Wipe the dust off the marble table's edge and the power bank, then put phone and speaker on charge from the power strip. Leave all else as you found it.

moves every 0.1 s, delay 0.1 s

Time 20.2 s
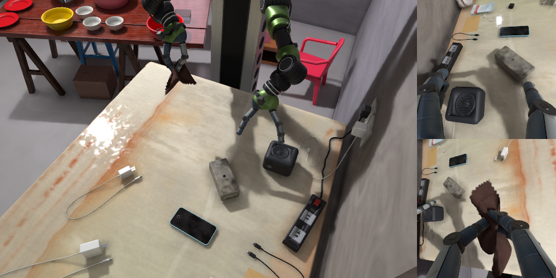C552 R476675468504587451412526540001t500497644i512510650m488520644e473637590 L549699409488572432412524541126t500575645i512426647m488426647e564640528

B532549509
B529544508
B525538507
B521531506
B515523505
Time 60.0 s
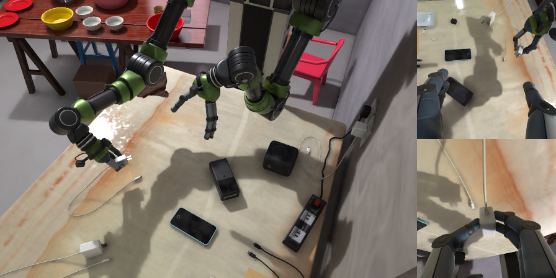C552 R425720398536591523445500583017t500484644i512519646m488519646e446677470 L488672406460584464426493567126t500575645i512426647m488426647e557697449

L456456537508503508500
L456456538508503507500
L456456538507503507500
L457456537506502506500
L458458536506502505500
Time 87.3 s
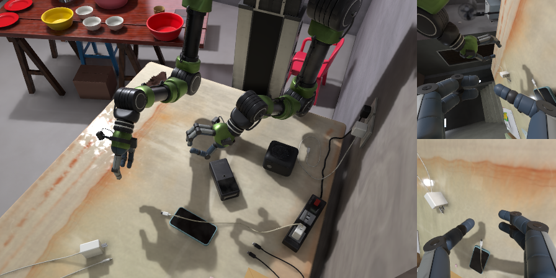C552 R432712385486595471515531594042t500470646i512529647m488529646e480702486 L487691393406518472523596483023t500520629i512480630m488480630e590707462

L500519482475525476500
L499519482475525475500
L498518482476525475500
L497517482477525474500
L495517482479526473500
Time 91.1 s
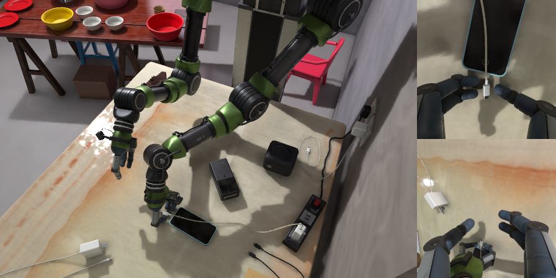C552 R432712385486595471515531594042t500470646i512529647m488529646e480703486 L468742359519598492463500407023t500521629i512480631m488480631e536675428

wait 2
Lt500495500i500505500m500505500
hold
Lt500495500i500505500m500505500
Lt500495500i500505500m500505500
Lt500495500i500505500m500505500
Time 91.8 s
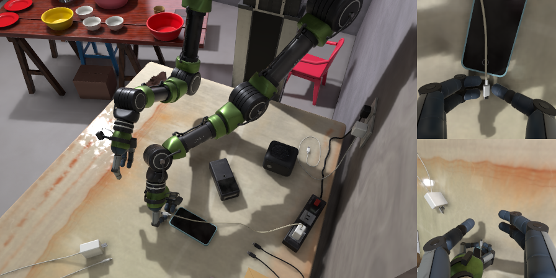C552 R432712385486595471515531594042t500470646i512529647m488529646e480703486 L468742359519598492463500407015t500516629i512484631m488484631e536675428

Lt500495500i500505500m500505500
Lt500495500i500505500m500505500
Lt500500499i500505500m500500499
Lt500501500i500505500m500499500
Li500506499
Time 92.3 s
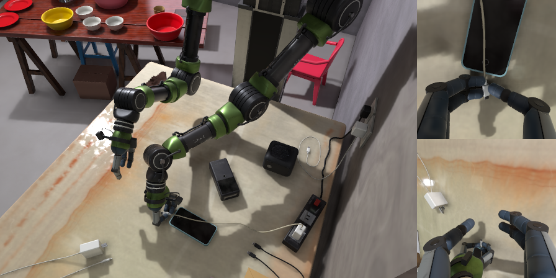C552 R432712385486595471515531594042t500470646i512529647m488529646e480703486 L468742359519598492463500407004t500511630i512490631m488489631e536675428

Li500506499
Li500506499
Li500506500
Lt500495498i500503498m500504499
L502495501t500495497m500504498
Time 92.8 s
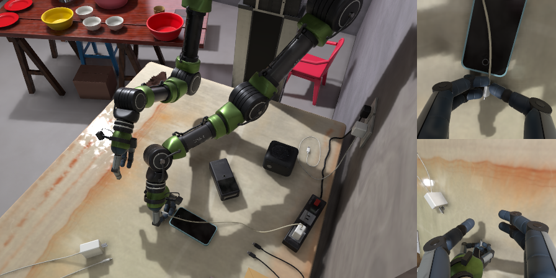C552 R432712385486595471515531594042t500470646i512529647m488529646e480703486 L468742359519598492463500407003t500513630i512497632m488488631e536675428

L502488501
L501481500t500496498
L501476500t500496498i500503498m500503499
L501475501t500495498
L502476501
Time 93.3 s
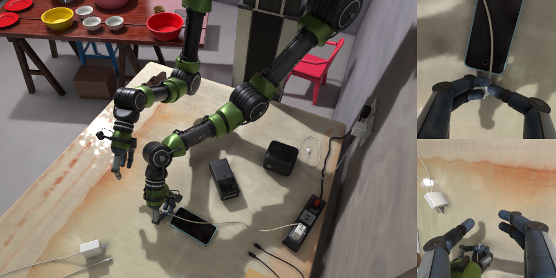C552 R432712385486595471515531594042t500470646i512529647m488529646e480703486 L468738359519598492463500407001t500511629i512496631m488490630e536675428

L502480501
Lm500504498
hold
hold
hold
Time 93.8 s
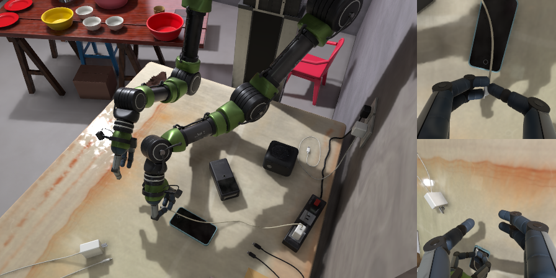C552 R432712385486595471515531594042t500470646i512529647m488529646e480703486 L469731359519598492463500407000t500510629i512496631m488490630e537676428

hold
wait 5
R505499499502497505500t500491500i500508500m500509501 L502483501
R509498496503493510500t500483500i500516500m500517501 L503466502501499501500
R515498493506488517500t500476500i500524500m500524501 L506447504503497503500
R519498491508484523500m500518500 L510437506506493506500
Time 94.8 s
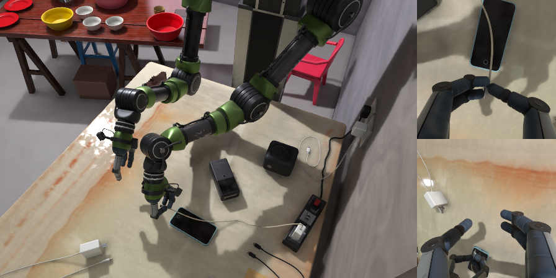C552 R432712385483595472512530595056t500463646i512536647m488536647e480703486 L469727359519598492463500407000t500510629i512496631m488490630e537676428

R522497489510481529500i500511499m500511499 L513434508511488511500t500495497i500504497
R524497488511479532500 L515436509515483516500t500494496i500505497m500505498
R524496488511477533500 L517442509519479519500t500493495i500506496
R524496489511476533500 L519448511522477521500t500492495m500506497
R523496490511476533500 L520455511524475522500t500491494i500507495m500507496
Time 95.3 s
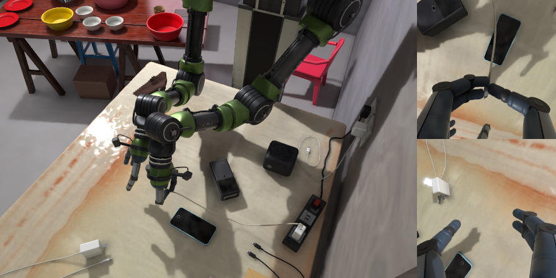C552 R439711381455586477479515597092t500445646i512554647m488554647e485703485 L472703362503600508478509403000t500510629i512496631m488490630e539676424

R522496491512475533500 L521461512524474522500t500490494i500508495m500508496
R521496491512475533500 L521468513525473522500
R520497491512475533500 L521474513525473522500
R519498492511474533500 L521481514526473521500
R519498492511474533500 L521486514526474521500
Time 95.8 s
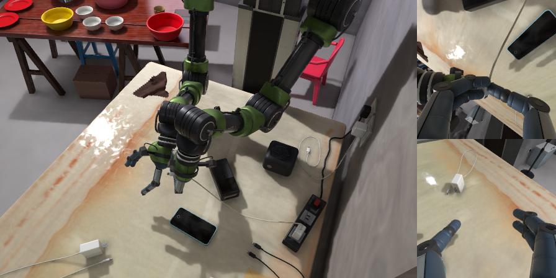C552 R447709376430564470448482583092t500445646i512554646m488554647e490704487 L479688368467588534505537407000t500510629i512497630m488490630e548678418

R518497492511473532500 L521491515527474521500
R517497493511474532500 L522495515527474520500
R517498493512473532500 L522499516528475520500
R516498493512473532500 L522503517528475520500
R516499494512473531500 L522508518528476520500
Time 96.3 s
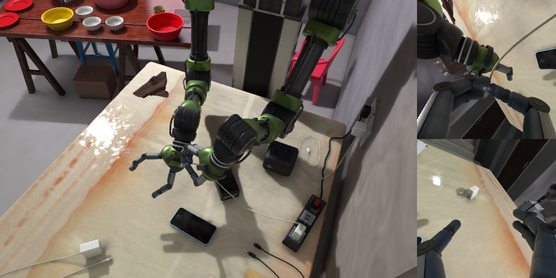C552 R453708373421540453438448559092t500445646i512554646m488554647e493705492 L486684373435563542519567429000t500510629i512497630m488490630e562688420

R515499494511473531500 L522511518529477519500
R514499494511472531500 L522515519530477519500
R514499494511472531500 L522519520530478519500
R513498494512472531500 L523524521531479520500
R513499494512472530500 L523527521531480520500t500491494i500506496m500507497
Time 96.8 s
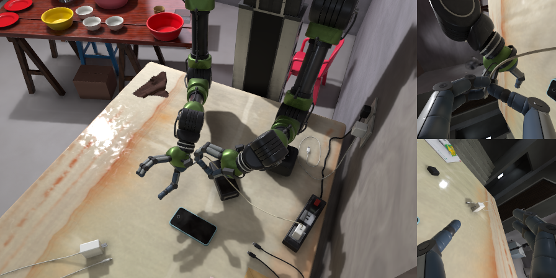C552 R459707369434516427454414524092t500445646i512554646m488554647e494706497 L494688380408523532514595471000t500510629i512497630m488490630e578700434

R512499494512471530500 L524531522532481520500t500494496i500504497m500505498
R512499494512471530500 L525533523532482520500t500496498i500503498m500504499
R512499494512471530500 L525533524530484519500
R512500493512471530500 L524530522527487517500
R512500493512470529500 L520523519522490514500t500495497
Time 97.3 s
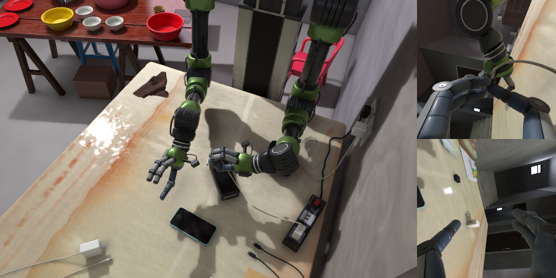C552 R465707366462508408489401496092t500445646i512554646m488554647e493707499 L503700388401488509490598515000t500510629i512497631m488490630e592707458

R512500493512470529500 L516517515516493510500
R511500493512470529500 L510510510510496507500
R511501493512470529500
R511501493512470529500
R511500493513470528500
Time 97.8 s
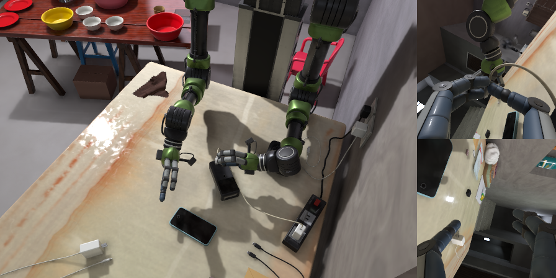C552 R470707363494514401529406484092t500445646i512554646m488554647e492706496 L509706392403475496475591533000t500510629i512497631m488490631e596708470

R511501493513470528500
R511501493513470528500
R511502493513469528500
R511502492513469528500
R511502492513469528500
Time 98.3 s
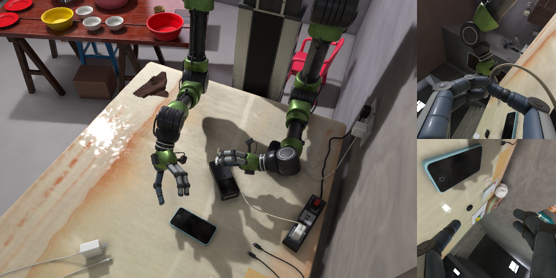C552 R475709359526538411571430491092t500445646i512554646m488554647e489704487 L510706393404474496474590534000t500510629i512497631m488490631e596708471

R512502492513469528500
R512503492513469527500
R512504492513469527500
R512505492513469527500
R512505492513469527500
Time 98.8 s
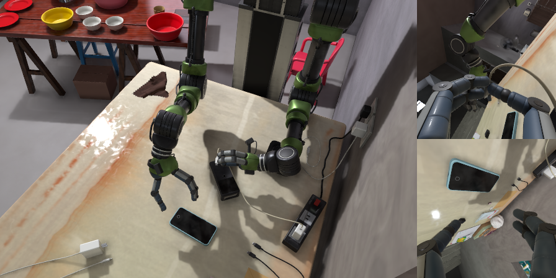C552 R480711356540565435590460516092t500445646i512554646m488554647e488699474 L510706393404474496474590534000t500510629i512497631m488490631e596708471

R512506492513469527500
R513507492514469526500
R513509492514469526500
R513511492514469526500
R512513493514468526500
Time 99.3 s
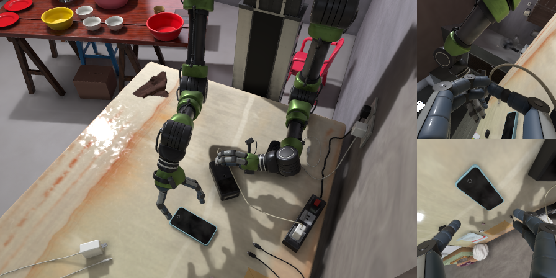C552 R484714353535586463587484546092t500445646i512554646m488554647e489692461 L510706393404474496474590534000t500510629i512497631m488490631e596708471

R512514493514469526500
R511515494513471524500
R511516495511474522500
R509522496508480516500
R507526497506486511500
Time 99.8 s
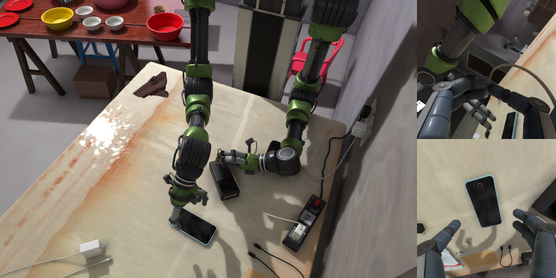C552 R489721350510599494561499579092t500445646i512554646m488554647e495685452 L510706393404474496474590534000t500510629i512497631m488490631e596708471

R505521498503492506500
hold
R501505501
hold
hold
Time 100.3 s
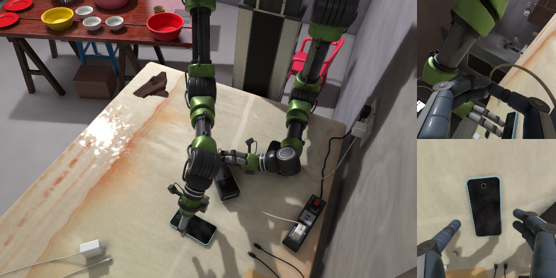C552 R490728349500600500551500586092t500445646i512554646m488554647e497684450 L510706393404474496474590534000t500510629i512497631m488490631e596708471

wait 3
R499499501 L499500501
R498499501 L498500502
hold
hold
L499499501
